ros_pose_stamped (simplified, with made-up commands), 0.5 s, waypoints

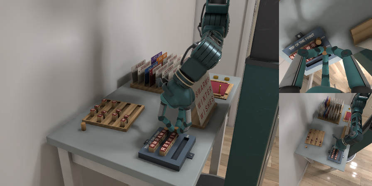R 63 273 50, 1 -7 -100, -78 -62 3, 9, tips 0 -14 152, 9 5 150, -12 7 152. Base. Camera -238 854 472, 55 -72 -43, -80 -60 -1
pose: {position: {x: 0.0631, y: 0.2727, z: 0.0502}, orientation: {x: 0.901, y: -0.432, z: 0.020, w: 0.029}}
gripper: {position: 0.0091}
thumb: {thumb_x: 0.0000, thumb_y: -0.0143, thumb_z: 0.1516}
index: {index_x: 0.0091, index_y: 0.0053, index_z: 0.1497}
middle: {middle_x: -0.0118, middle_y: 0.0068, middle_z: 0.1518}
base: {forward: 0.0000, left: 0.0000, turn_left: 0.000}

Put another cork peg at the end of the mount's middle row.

pose: {position: {x: 0.0629, y: 0.2742, z: 0.0404}, orientation: {x: 0.901, y: -0.432, z: 0.020, w: 0.028}}
gripper: {position: 0.0000}
thumb: {thumb_x: -0.0010, thumb_y: 0.0057, thumb_z: 0.1396}
index: {index_x: -0.0074, index_y: -0.0047, index_z: 0.1387}
middle: {middle_x: 0.0126, middle_y: -0.0107, middle_z: 0.1323}
base: {forward: 0.0001, left: 0.0000, turn_left: 0.000}
